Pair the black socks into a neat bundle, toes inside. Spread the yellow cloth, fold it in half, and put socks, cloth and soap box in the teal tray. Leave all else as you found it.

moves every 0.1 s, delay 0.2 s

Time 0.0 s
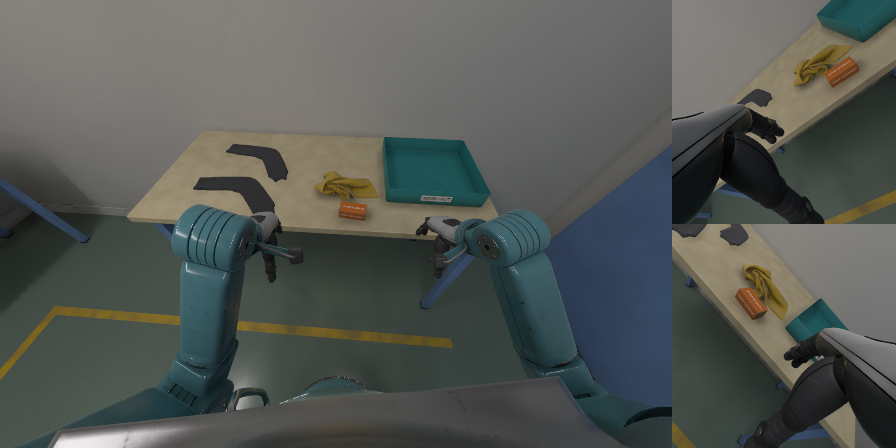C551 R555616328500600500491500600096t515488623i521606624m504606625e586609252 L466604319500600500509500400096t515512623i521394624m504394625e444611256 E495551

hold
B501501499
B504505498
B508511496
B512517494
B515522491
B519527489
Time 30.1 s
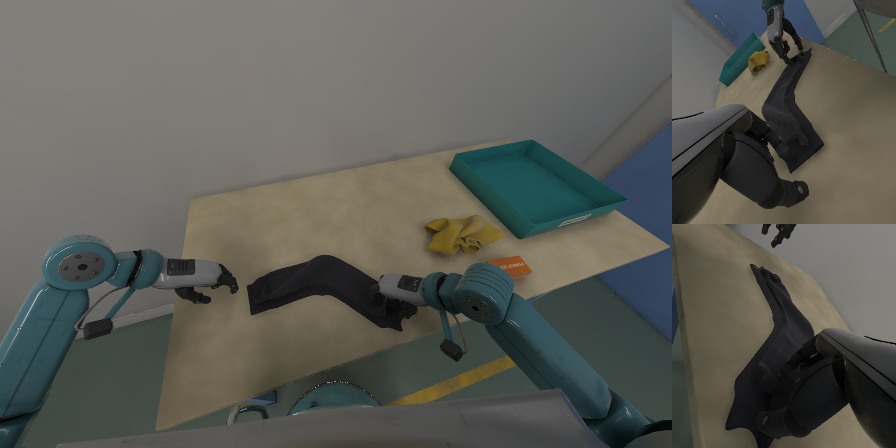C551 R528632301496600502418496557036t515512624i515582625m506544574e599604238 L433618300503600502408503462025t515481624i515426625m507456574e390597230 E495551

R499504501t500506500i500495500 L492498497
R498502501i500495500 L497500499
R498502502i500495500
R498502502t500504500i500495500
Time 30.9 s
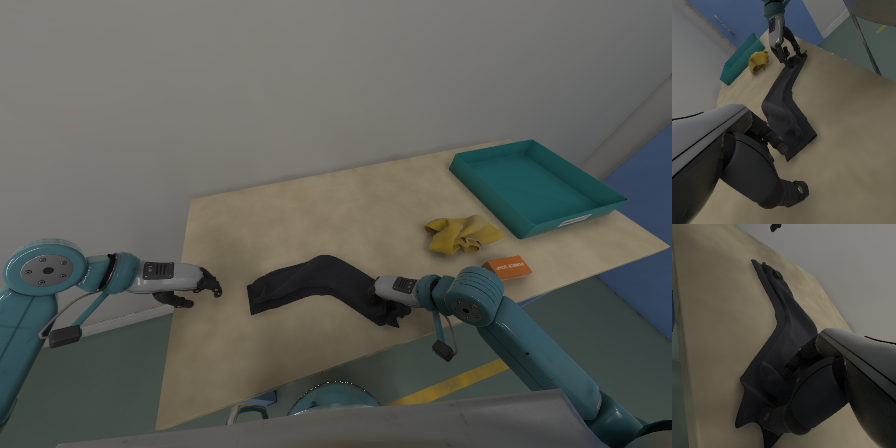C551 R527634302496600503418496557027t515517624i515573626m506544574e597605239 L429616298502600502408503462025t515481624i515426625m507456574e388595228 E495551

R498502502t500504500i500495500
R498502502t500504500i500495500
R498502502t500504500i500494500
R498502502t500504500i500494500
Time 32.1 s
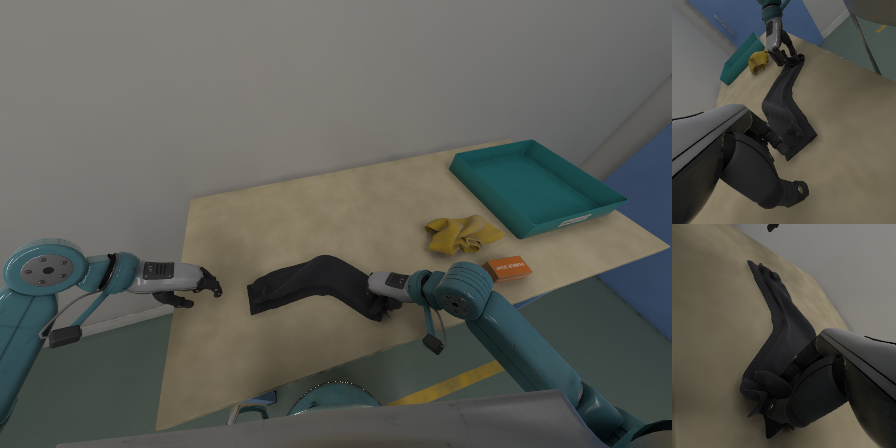C551 R523633304496600503418495557006t515528624i516555626m506544574e594607242 L429616298502600501408503462025t515481624i515426625m507456574e388595228 E495551

R499502501t500505500i501495499
Rt500506500
Rt500506500
Rt500507500i501496499
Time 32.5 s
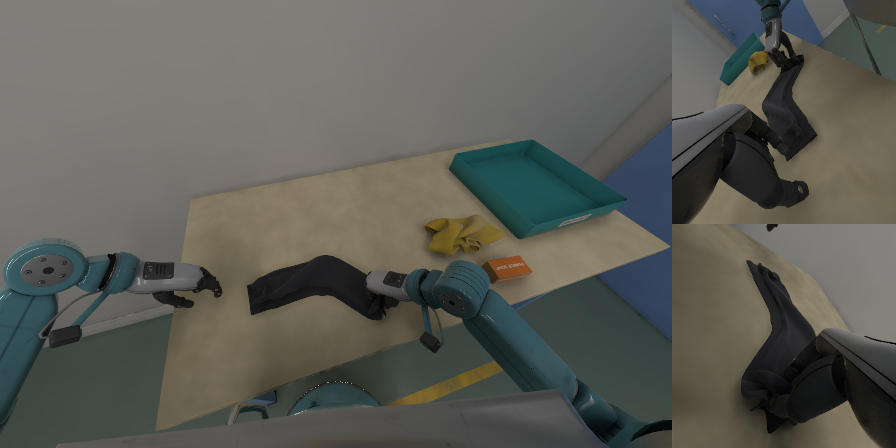C551 R523633305496600503418495557000t515532625i517551625m506544574e593607242 L429616298502600502408503462025t515481624i515426625m507456574e388595228 E495551

Rt500503499
R500501500t500509497i500495498
R499495501t501521493i502483493m500500498
R498487501t503531487i505473486m500500497
R497483502t504534485i506469483m500500497
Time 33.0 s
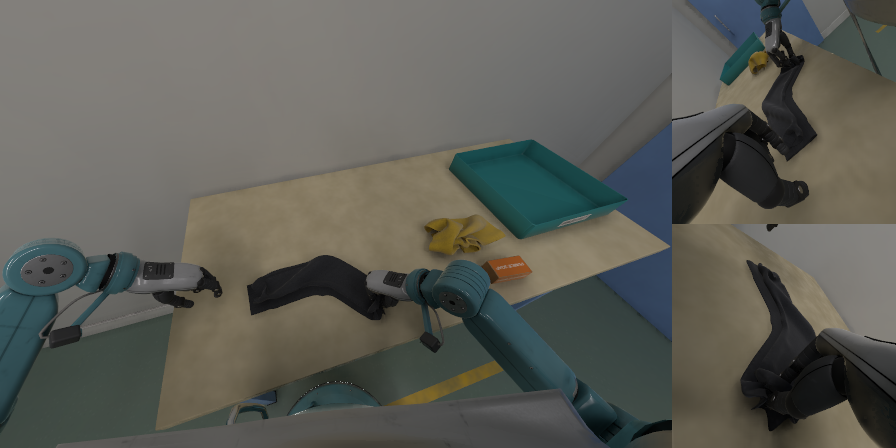C551 R523633305496600503418496557000t515534625i517551625m506544574e593607243 L429616298502600501408503462025t515481624i515426625m507456574e388595228 E495551

R497484502m500500497
R498490501t504532485m500500497
Rt505532485m500500497
Rm500500497
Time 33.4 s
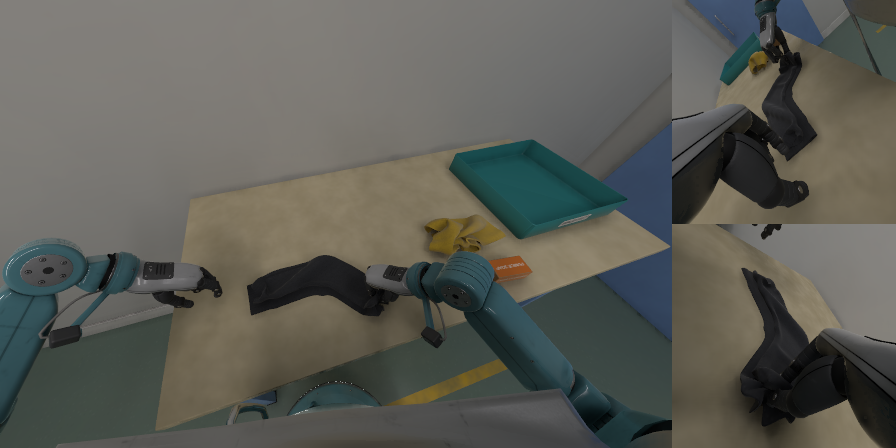C551 R521627305496600503418495557000t514537625i517551626m506544570e592607247 L429616298502600501408503462025t515481624i515426625m507456574e388595228 E495551

Rm500500497
R499498500500499499500m500500497
R491490501502495497500m500500497
R482481502504491494500m500500497
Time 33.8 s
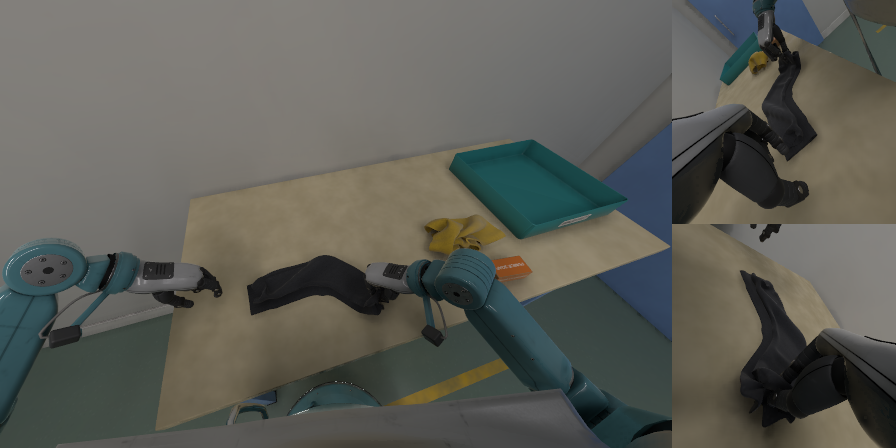C551 R521626305496600502418496557000t514537625i517551626m506544567e592607247 L429616298502600501408503462025t515481624i515426625m507456574e388595228 E495551

R474478503505488492500m500501498
R470478503505486492500
R467482503506486492500m500501499
R464485503506486492500e461497535
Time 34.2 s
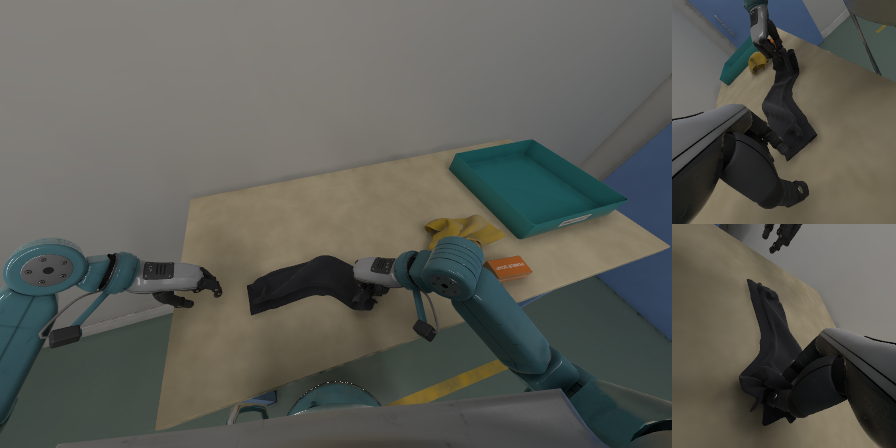C551 R513619306505600509410500545000t514537625i517551626m506544563e583608262 L429616298502600501408503462025t515481624i515426625m507456574e388595228 E495551

R462490503506486491500
R461493504506486491500e467488534
R461498504506486492500e476480537
R462502503505486492500e480476537
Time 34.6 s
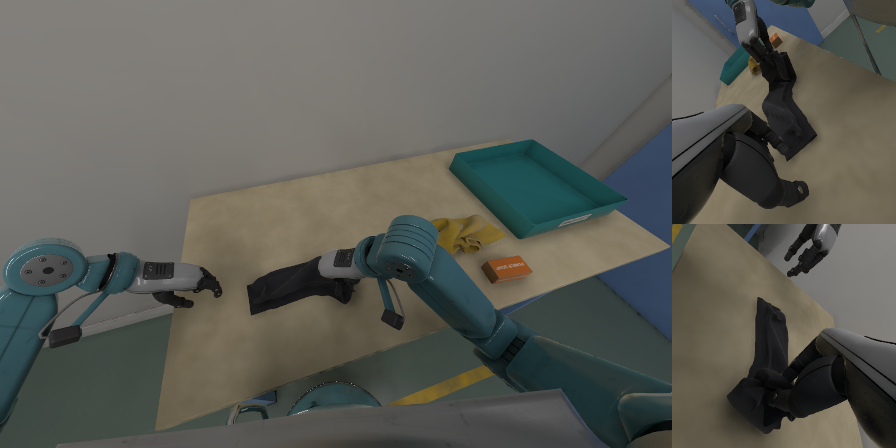C551 R498613308515597520404509525000t514537625i517551626m506545563e567605277 L429616298502600501408503462025t515481624i515426625m507456574e388595228 E495551

R463507503505486492500e480475533 L500500500
R463511503505486493500e477480525
R465516504505486493500
R467519503506486492500
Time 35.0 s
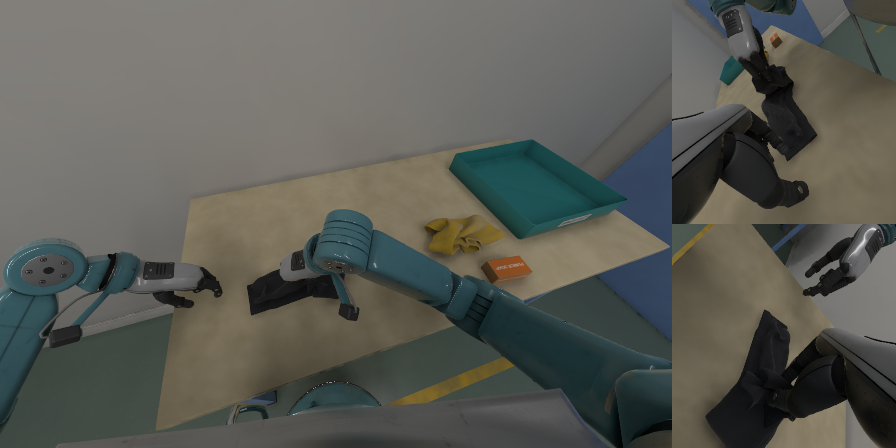C551 R482615310522592532402521506000t514537625i517551626m506545563e557595291 L429616298502600501408503462025t515481624i515426625m507456574e388595228 E495551

R469521502506486493500
R473523501505487493500t505532485e479490504
R480522502504489494500e485487508
R486518501503492496500e490487509
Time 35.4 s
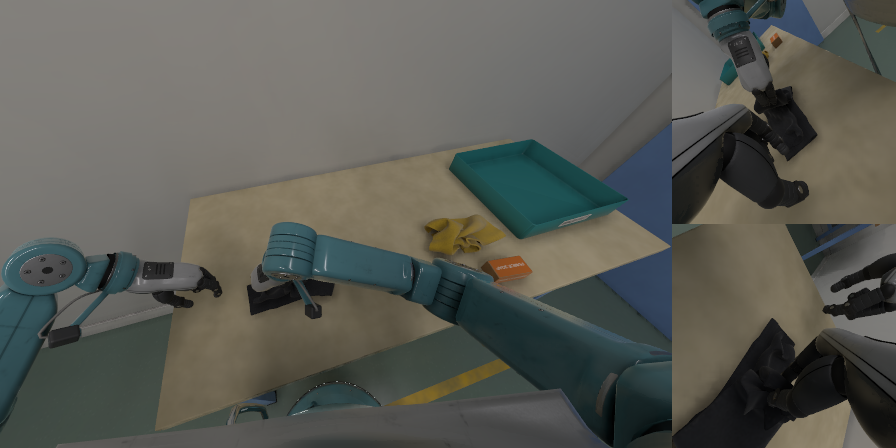C551 R468623312525586544406533489000t514537625i517551625m506545563e545591294 L429616298502600501408503462025t515481624i515426625m507456574e388595228 E495551

R494510501502495498500t504522490i504480490m500499503e497490508
R500502501t502501498i500506500m500499506e503493507
R503500501t501486500i499518500m500498508e505494506
R503499500t501483500i498522499m500499508e505494505
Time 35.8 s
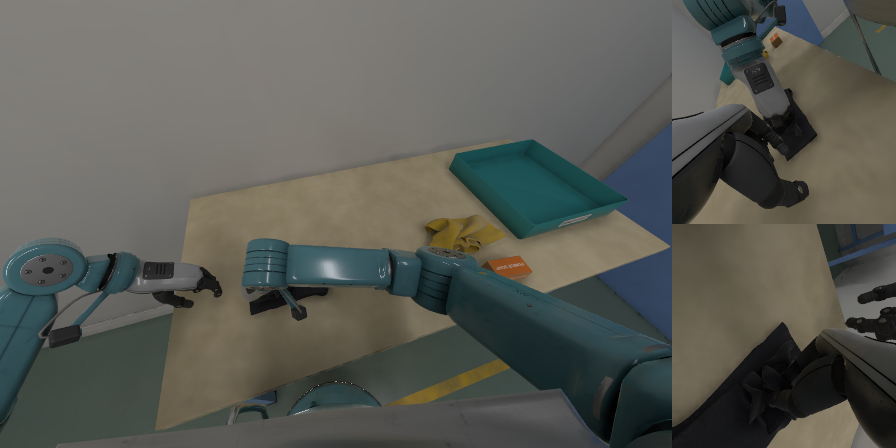C551 R463628312526582551410540481000t514537624i517551625m506544564e543586297 L429616298502600501408503462025t515481624i515426625m507456574e388595228 E495551

R503499500t500483501i498519500m500498504e504496504
R503499500t500493500i499508500m500500502
R503499501m500501502
R503498501
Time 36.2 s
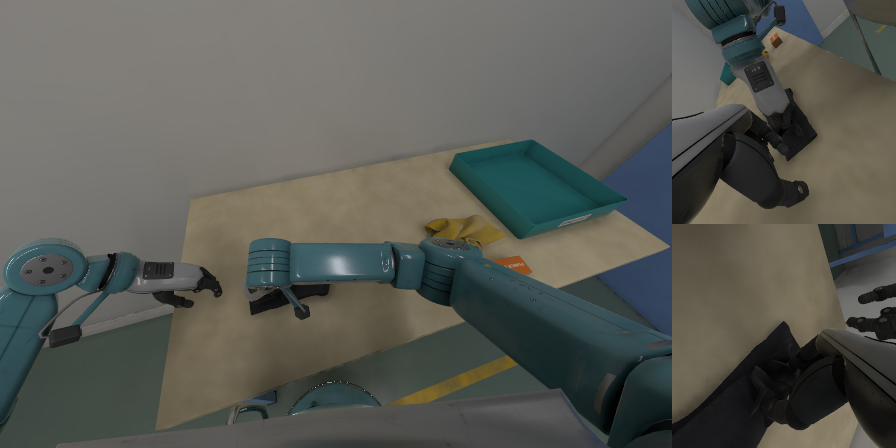C551 R465628312525583551410539481022t515521624i515573625m506542572e544584299 L429616298502600501408503462025t515481624i515426625m507456574e388595228 E495551

Ri500499500
R502499500
R503499501
R503496501i500501500 L501500501t500502500i500498500
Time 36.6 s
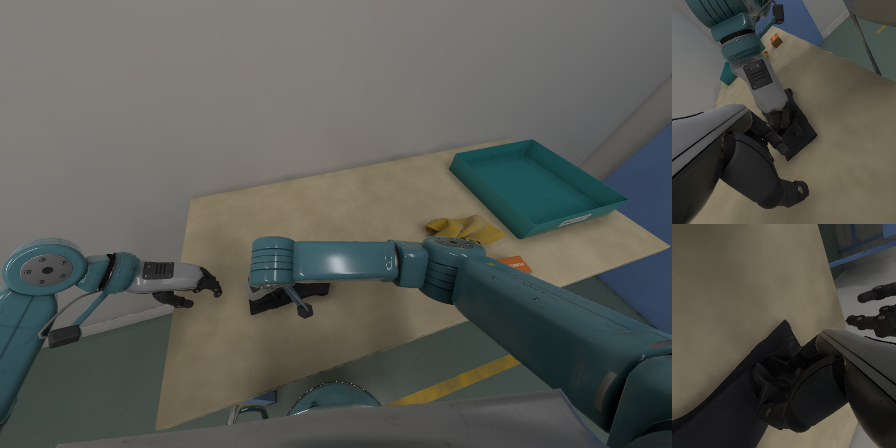C551 R465627313525583551410539481023t515521624i515573625m507543574e545584299 L429616298502600501408503462025t515481624i515426625m507456574e388595228 E495551

R502485501499501501500 L508500503
R504473502498502502500 L516499507
R518469506496505504500 L524499510
R533472510494508506500 L529499512
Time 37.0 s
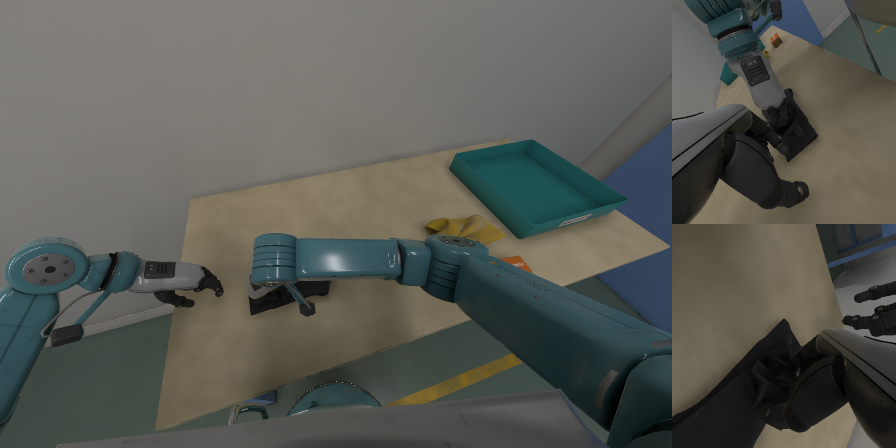C551 R467623313525583549409538482023t515521624i515574625m507544574e546582301 L431616299502600501408503462027t515482624i515424625m507456574e389596231 E495551

R545481513493510507500 L531499513
R550490513493510507500 L531499513
R551494513493510506500 L531501512e520510521
R552495513493510506500 L531501512e522510520
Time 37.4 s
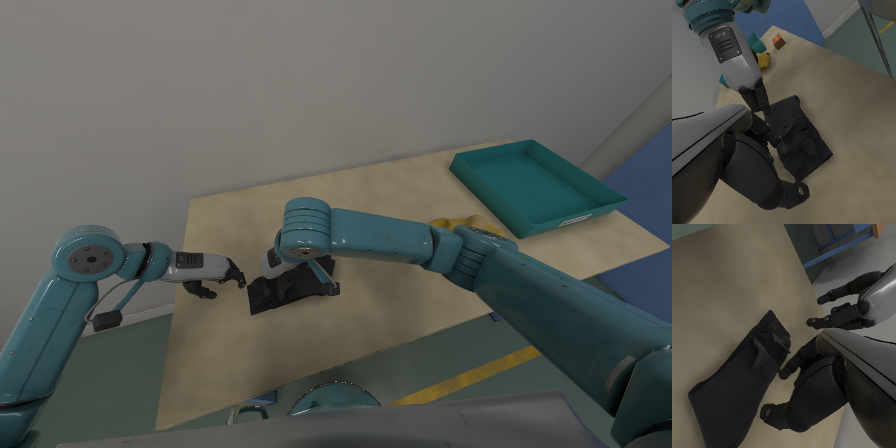C551 R481613317522589539405528490023t515521624i515574625m507544574e565582302 L443616304502600501408502462027t515483624i515424625m507456574e394599240 E495551

R552495514493510507500 L531501512
R552495514493510507500 L530502512
R552495514493510506500 L530503512
R552495514494510506500 L530502513
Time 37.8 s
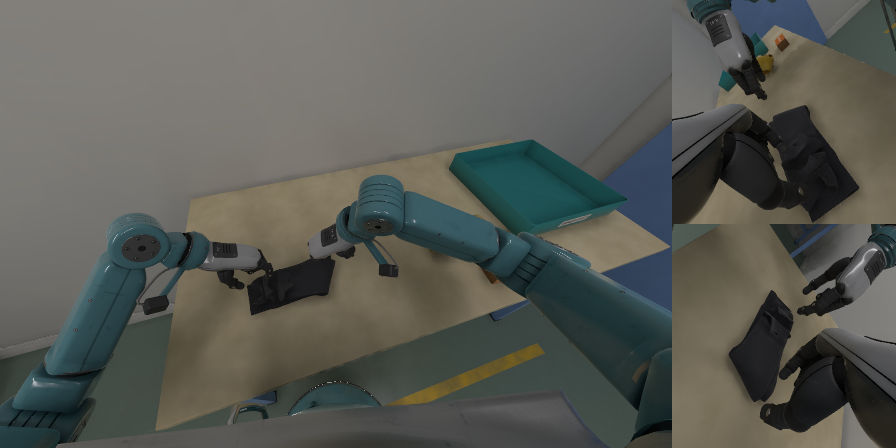C551 R504611322517595527402517502023t515521624i515574625m507544574e588582295 L457617310502600501408502462027t515483624i515424625m507456574e403603249 E495551

R552495514494510507500 L530502513
R552495513493510507500 L531503512
R552495513493510507500 L531503512
R551495514493510507500 L530502512
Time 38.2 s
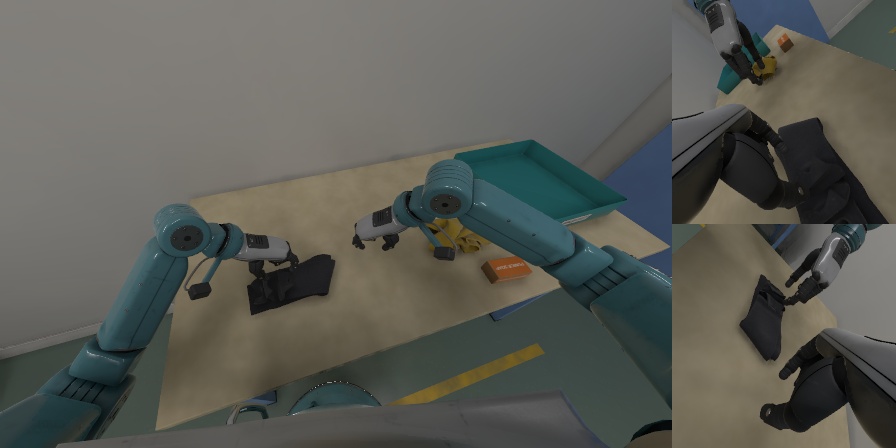C551 R526609328510598516401508515023t515521624i515574625m507544574e607576285 L470618315502600501408502462027t515483624i515424625m507456574e412604257 E495551

R548495513494509506500 L527502511
R542496511494508505500 L524502510
R534497509495506504500 L520502508e518501508
R526498507497505504500 L515501507
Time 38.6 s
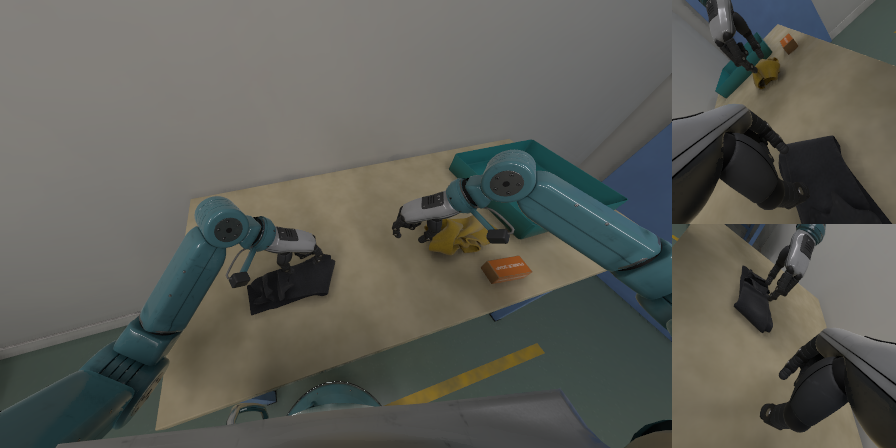C551 R547606333502600505404500528023t515521624i515574625m507544574e619569275 L482619320502600501408502462027t515483624i515424625m507456574e421604264 E495551

R515499504 L508501504
hold
hold
hold
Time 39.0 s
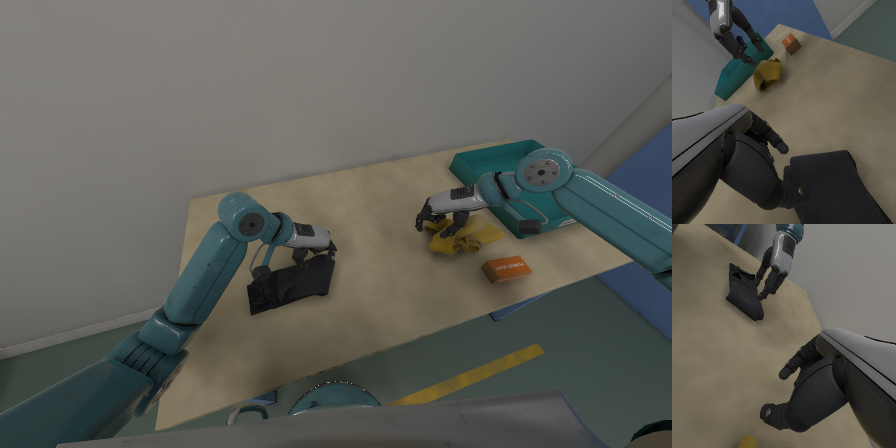C551 R556606335497600501406497534023t515521624i515574625m507544574e621567272 L487619323502600501408503462027t515483624i515424625m507456574e424604265 E495551

L505510500e497499501
L509520501499500501500e496498502
L509525502e499500500
L508524502499500501500
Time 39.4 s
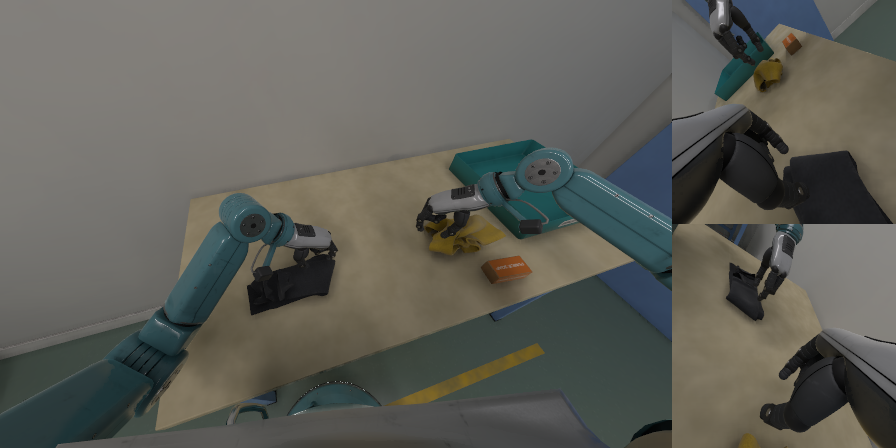C551 R556606335497600501406497534023t515521624i515574625m507544574e622567272 L489622323502600501408502462027t515483624i515424625m507456574e423604266 E495551

L505521500
L502515500t500497500i500502500
L499509499t500494500i500504500
L498503499
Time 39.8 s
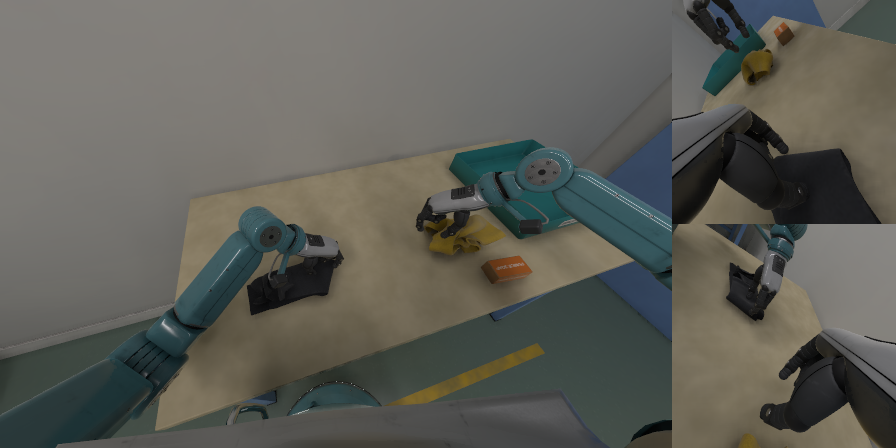C551 R555605335497600501406497534023t515521624i515574625m507544574e622567272 L491632323501600500408500462027t515483624i515424625m507456574e425605264 E495551

L497502499i500504500
L497502499t500495500i499504500
L497502499i500504500
L497502499t500496500i500504500
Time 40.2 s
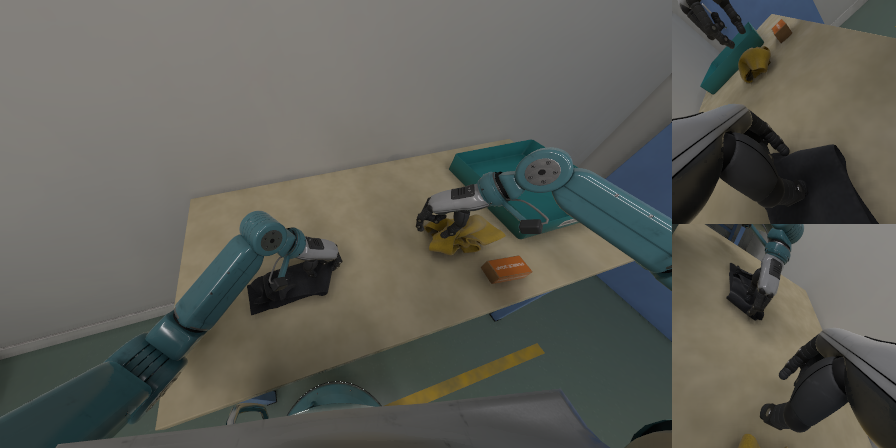C551 R555605335497600501406497534023t515521624i515574625m507544574e622567272 L491633323500600500408500462021t515479624i515428625m507456574e424605264 E495551

L497502499t500496500i500504500
L497502498t500496500i500504500
L497502498t500496500i500504500
L497502499t500495500i500505500
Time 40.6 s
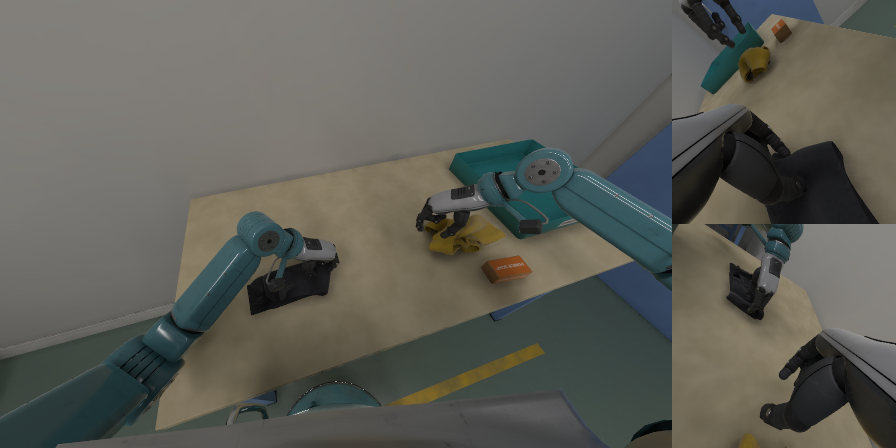C551 R555606335497600501406497534023t515521624i515574625m507544574e622567272 L489632323500600500408500462015t515475624i515432625m507456574e423605263 E495551

L497502499i500505500
L496502499t500496500i500505500
L496502499t500495500i501506500
L497502499i501506500
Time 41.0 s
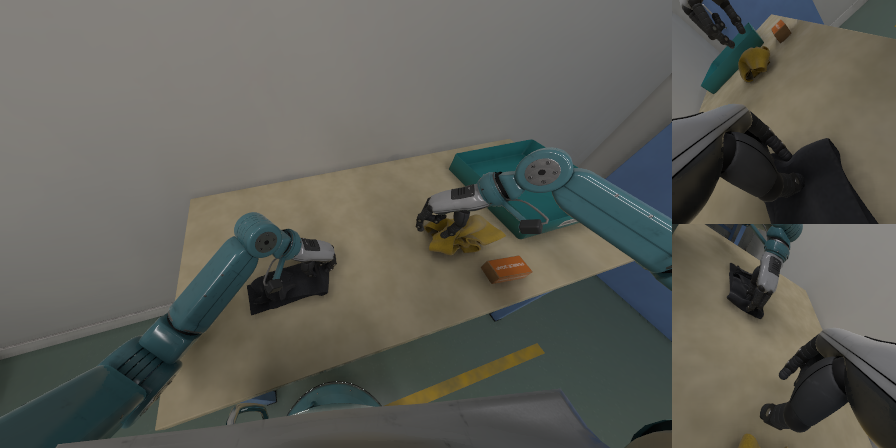C551 R555605335497600501406497534023t515521624i515574625m507544574e622567272 L488632322501600500408501462009t515470624i515437626m507456574e422605263 E495551

L497502498t500496500i501507500
L497502498t500495500i501508500
Lt500495500i501509499
Lt500495500i501510498
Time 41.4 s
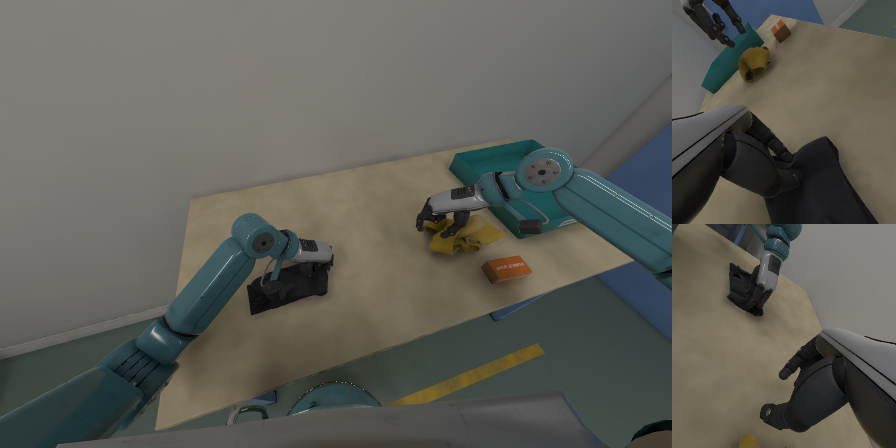C551 R555605335497600501406497534023t515521624i515574625m507544574e622567272 L487632322501600500408501462002t515466625i516441627m507456574e421605262 E495551

Lt500494500i501508498
Lt500496499i501505499
Lt501485495i503516494m500500499
L498502500t502474489i505528488m500500497
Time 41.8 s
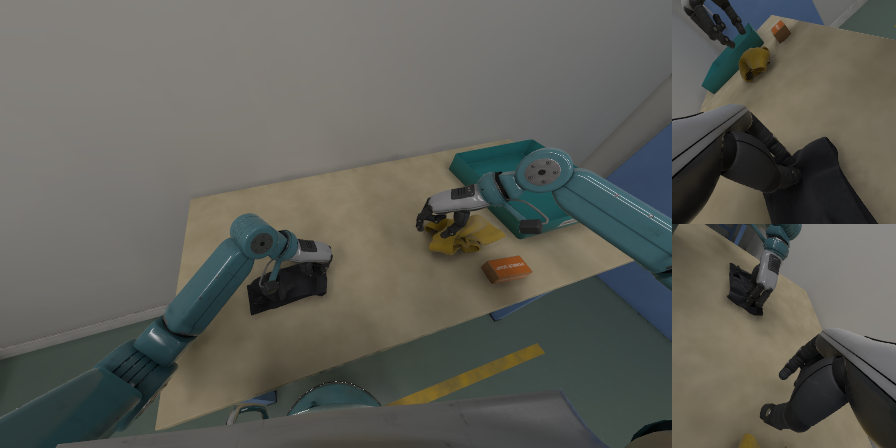C551 R555605335497600501406497534023t515521624i515574625m507544574e622567272 L487632321501600500408501462000t515464626i516446626m507456574e421605262 E495551

L497495499t504466484i507535481
L496488498m500500497
L496484499m500500497
L497484499m500500497
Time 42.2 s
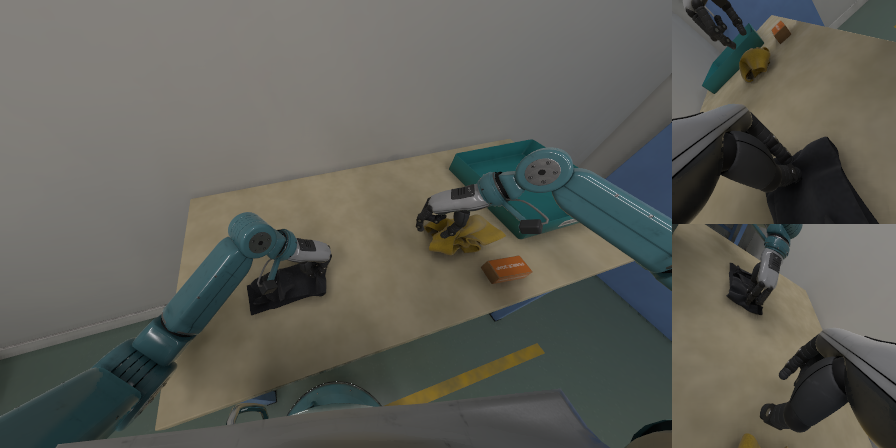C551 R555605335497600501406497534023t515521624i515574625m507544574e622567272 L486630321501600500408501462000t515463625i517448626m507456571e420605262 E495551

L498490499m500500497
Lm500500497
Lm500500497
Lm500500497
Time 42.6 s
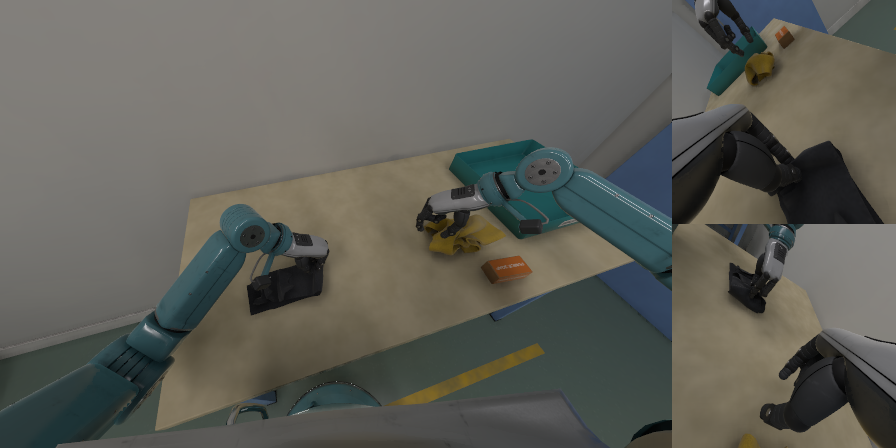C551 R555605335497600501406497534023t515521624i515574625m507544574e622567272 L485626321501600500408501461000t515463625i516447626m507456567e419604263 E495551

Lm500500497
Lm500499498
Lm500499498
hold
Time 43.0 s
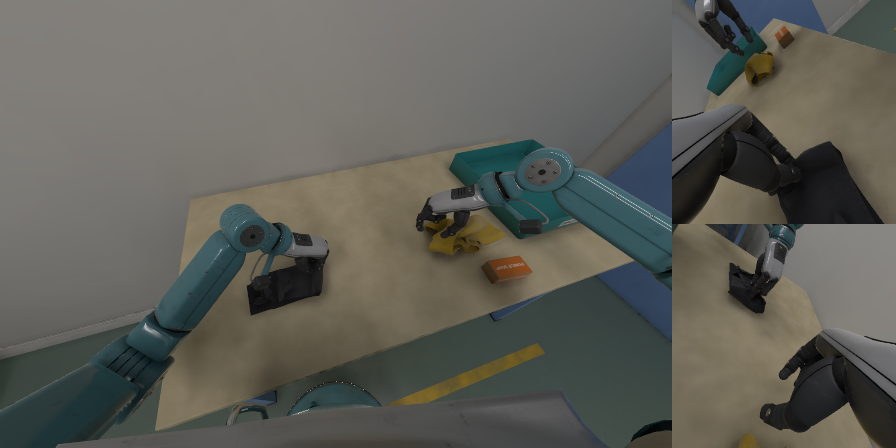C551 R556605335497600501406497534023t515521624i515574625m507544574e622567272 L485626321501600500408500462000t515463625i516447626m507455563e419604263 E495551

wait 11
L493489497502500496500
L484478494504500492500
L475474491505500489500
L469476488505500488500e473500474
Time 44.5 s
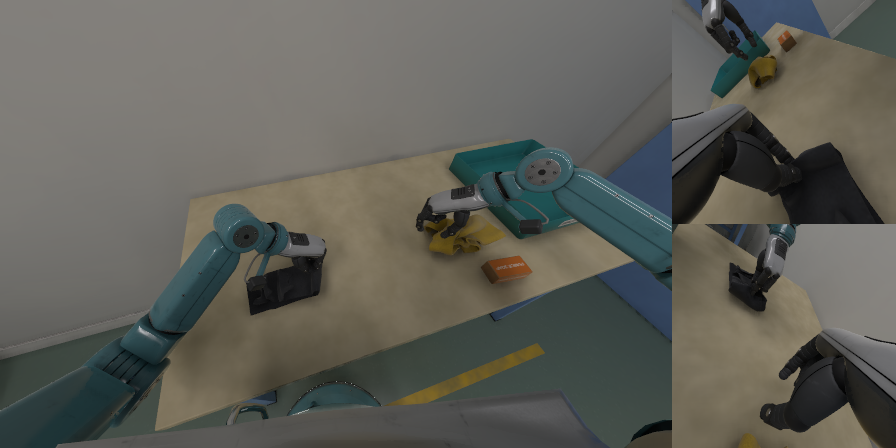C551 R555606335497600501406497534023t515521624i515574625m507544574e621567272 L482621319506600503408507462000t515463625i516447626m507455563e415604261 E495551

L464483486504500488500e471500466
L461491485504500487500e470498459
L460502485505500487500e473497454
L462512486505501487500e480497452
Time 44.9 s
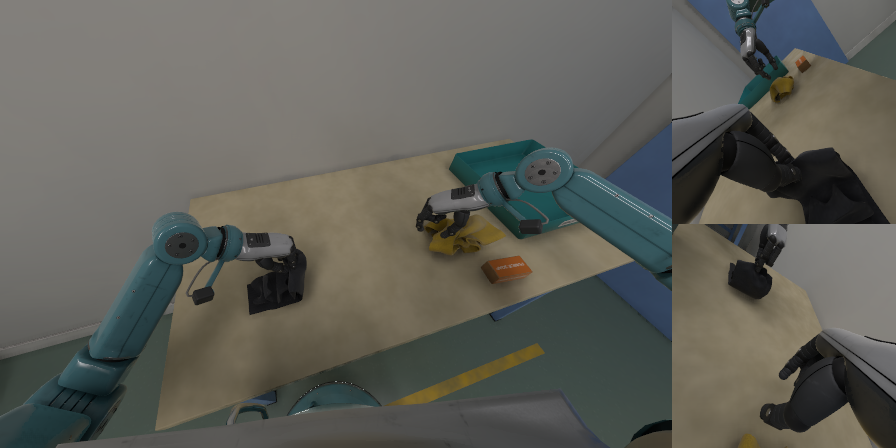C551 R555606335497600501406497534023t515521624i515574625m507544574e622567272 L468613314524596510411526463000t515463625i516447626m507455563e403604247 E495551

L467520488505500488500e489498456
L472523490504500489500e497500463
L479523492503500492500
L487519495503500494500
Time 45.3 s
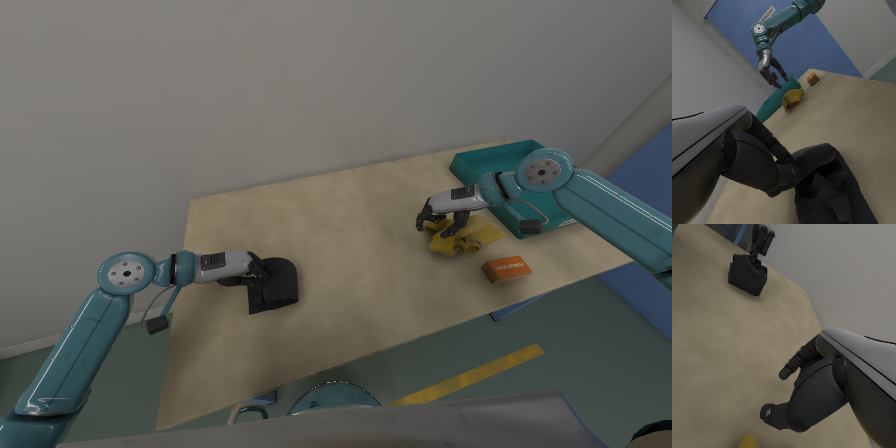C551 R555606335497600501406497534023t515521624i515574625m507544574e622567272 L455620309541589517417545466000t515462625i516447626m507455563e398603228 E495551

L494511497t502479491i504522490m500500503
L498504499500500499500t501501498i500494500m500501506
Lt500517499i499482499m499501510
L500500500500500500500t499521500i498477499m499501509
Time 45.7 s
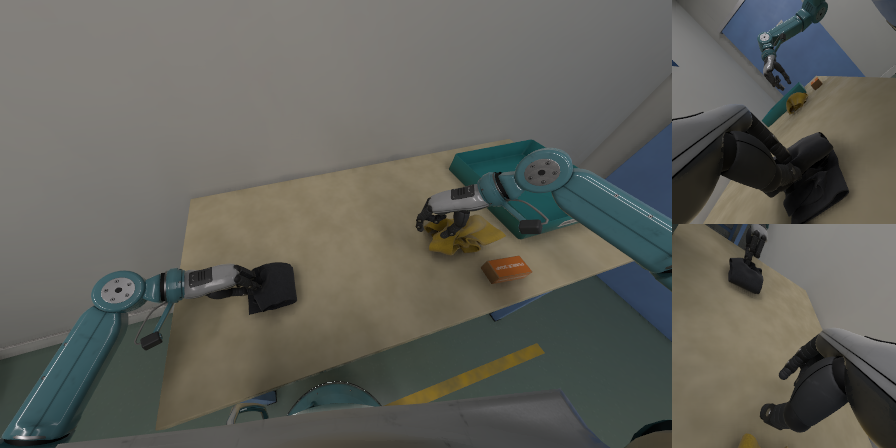C551 R556606335497600501406497534023t515521624i515574625m507544574e622567272 L451625307546586519420550467000t516462624i517446626m507456565e399603224 E495551

Lt499520500i498479498
Lt499509500i499491499m500500502
Lt500502500i500499500
hold
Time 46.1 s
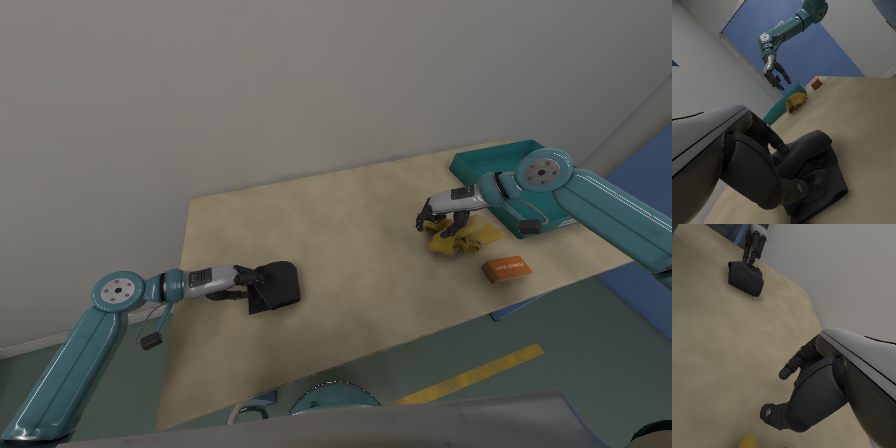C551 R555606335497600501406497534023t515521624i515574625m507544574e622567272 L451625307547586519420550467028t515483624i515423624m506457574e399603224 E495551

hold
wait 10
L500498500t500498500i500502500
L498486500498499503500t501494500i501504500
L494471500497498507500t500498500i500501500
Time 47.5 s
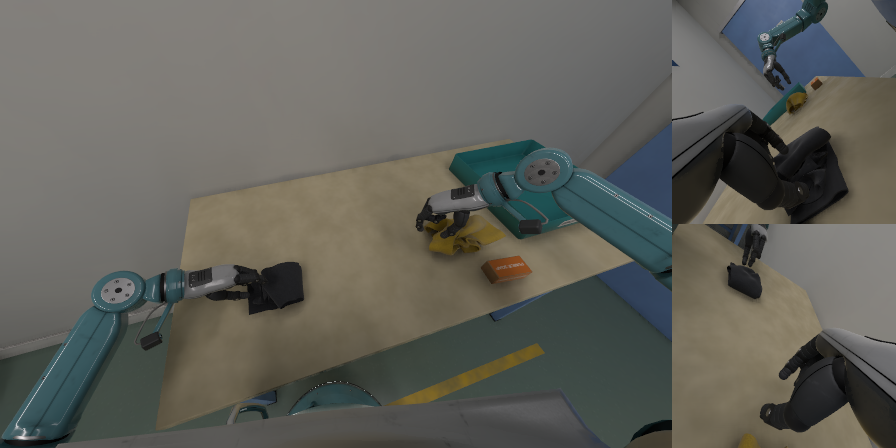C551 R555606335497600501406497534023t515521624i515574625m507544574e622567272 L451625307547586519420550467026t515482624i515425625m506457574e399603224 E495551

L484462505495497511500t500494499i500505499
L475461511493496514500t500501500i499500500
L466470519492495516500
L461481524492495516500
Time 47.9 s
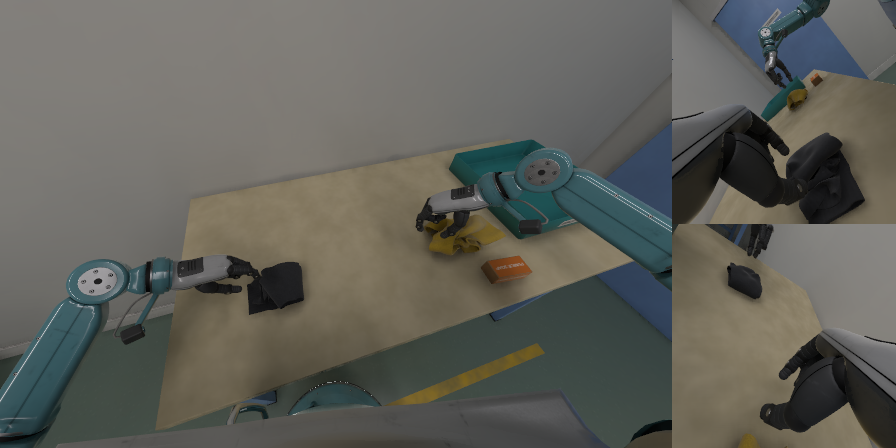C551 R555606335497600501406497534023t515521624i515574625m507544574e621567272 L446613309535592515416538461020t515477624i515428625m506457574e389596231 E495551

L460488525492496514500
L464491524493496513500
L471493519495497511500
L478495514497498508500
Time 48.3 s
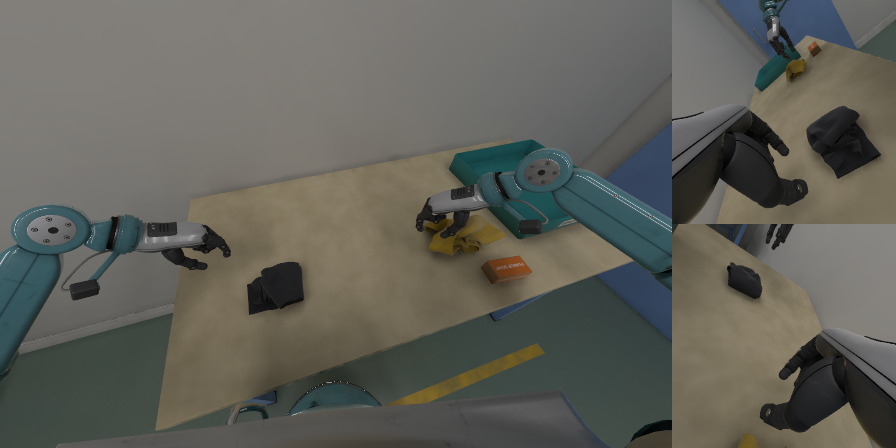C551 R556606335498600501406497534023t515521624i515574625m507544574e622567272 L429605318513599505413514453022t515479624i515427625m506457574e382586245 E495551

L488498508498498504500
L496499503500499502500
hold
hold
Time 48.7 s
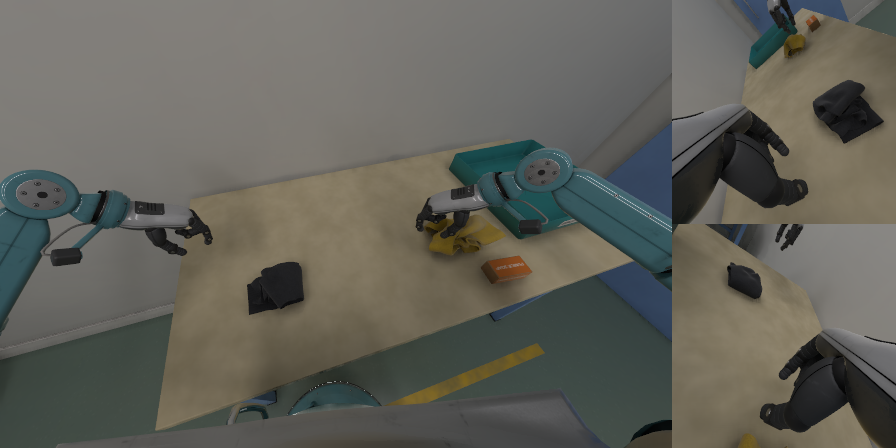C551 R555606335498600501406497534023t515521624i515574625m507544574e622567272 L421603323503600501414503449022t515479624i515427625m506457574e381582249 E495551

hold
hold
B500497501
B501491503
B502482505
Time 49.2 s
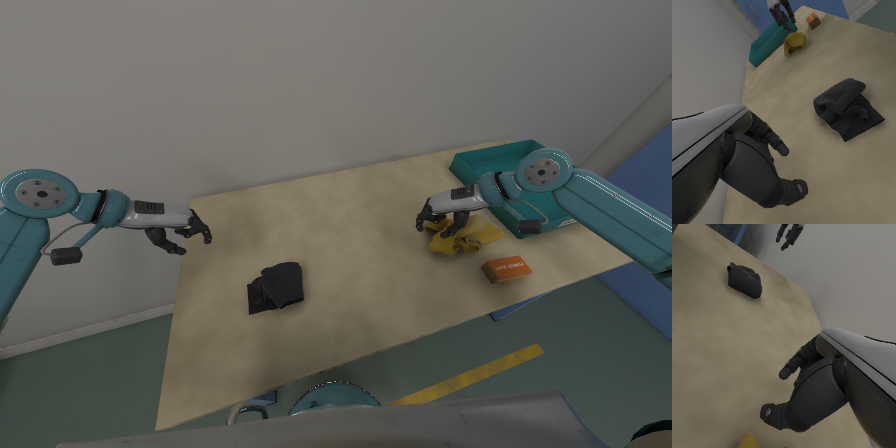C551 R556606335497600501406497534023t515521624i515574625m507544574e622567272 L421603323503600502414503449022t515479624i515427625m506457574e381582249 E495551

B503472508
B503462511
B504454513
B505448515
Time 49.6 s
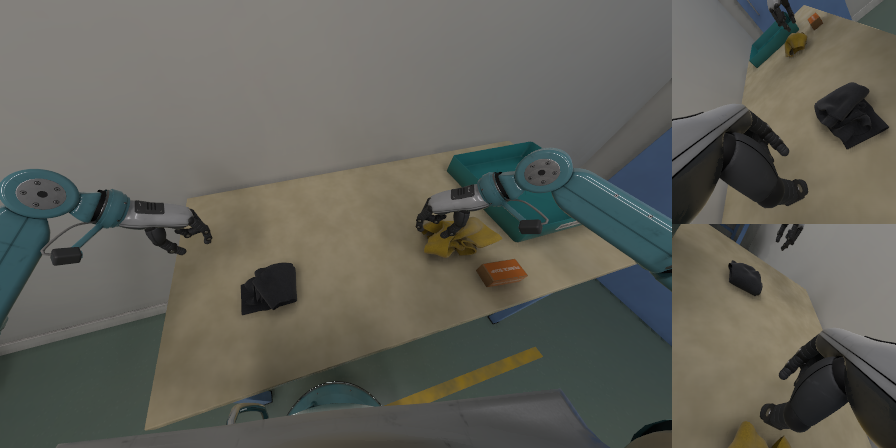C551 R556606335498600501406497534023t515521624i515574625m507544574e624567273 L421603323503600502414503450022t515479624i515427625m506457574e383582249 E495551

B506442516
B507438518
L501500500 B508435519
B508434519
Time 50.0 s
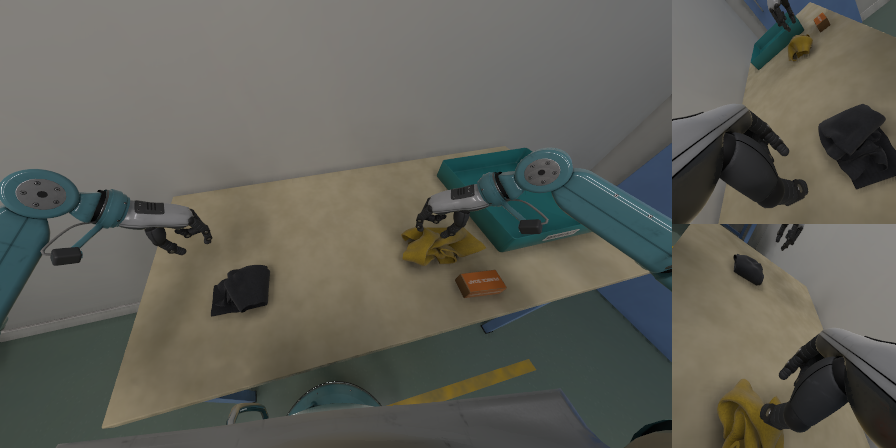C551 R556606335498600501406497534023t515521624i515574625m507544574e625567274 L421603323503600502414503449022t515479624i515427625m506457574e384583249 E495551

B507434519
B507435519
B507438518
B506442517
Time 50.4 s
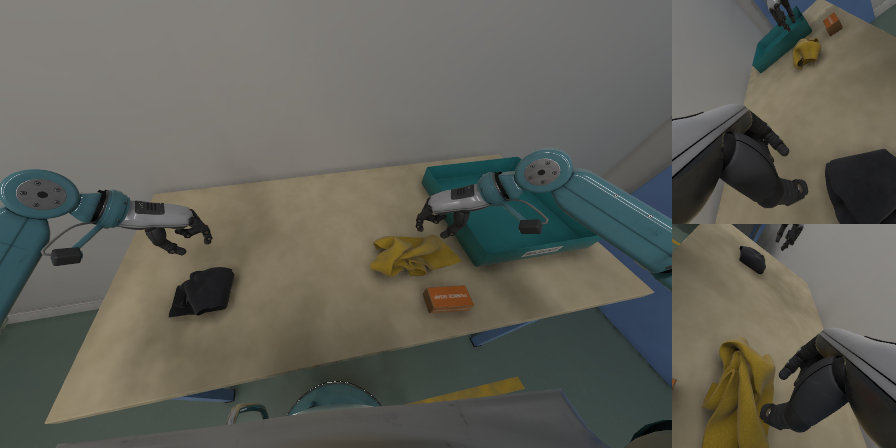C551 R555606335497600501406497534023t515521624i515574625m507544574e625567274 L421603323503600502414503449022t515479624i515427625m506457574e384583249 E495551

B505447515
B505454513
B504462511
B503471509
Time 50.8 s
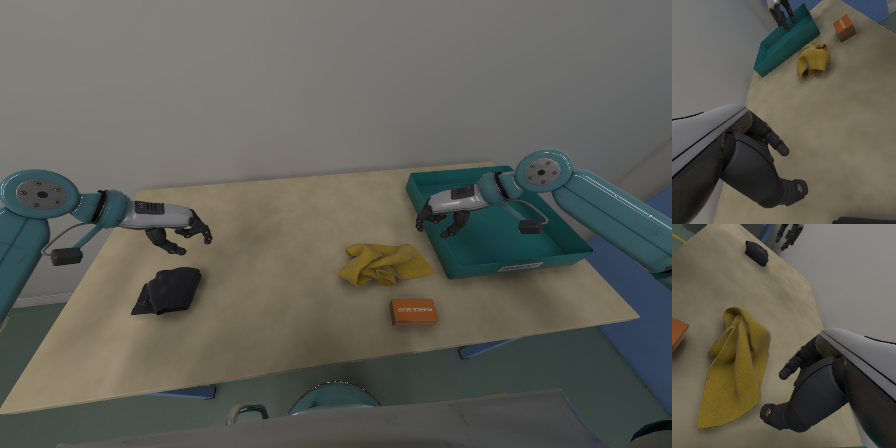C551 R555606335497600501406497534023t515521624i515574625m507544574e623567273 L421603323502600502414503449022t515479624i515427625m506457574e382583249 E495551

B502480506
B501490503
hold
hold
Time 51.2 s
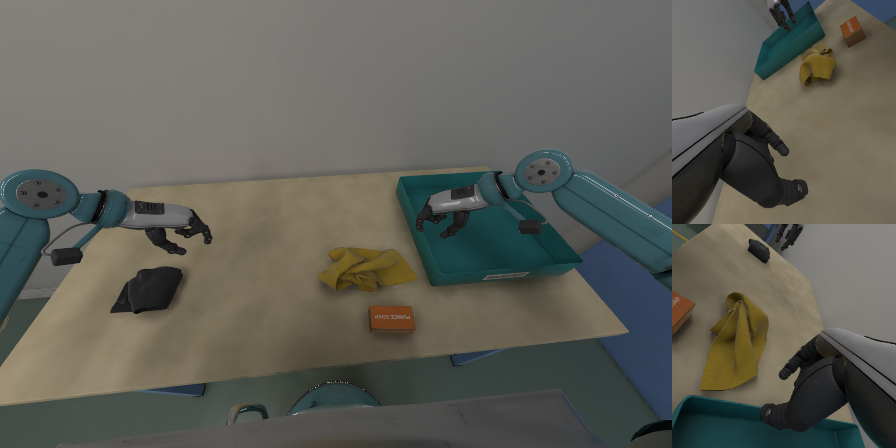C551 R555606335497600501406497534023t515521624i515574625m507544574e621567272 L421603323502600502414503449022t515479624i515427625m506457574e380583249 E495551

hold
hold
hold
hold
